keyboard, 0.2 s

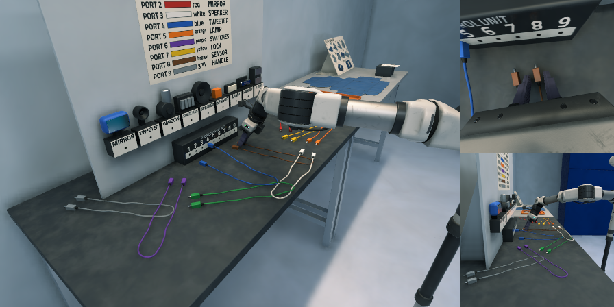R 33 478 1005, -41 89 23, 49 0 87, 27. Base. Camera 497, -2 47 88, 100 4 0

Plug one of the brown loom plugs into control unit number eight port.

> x27
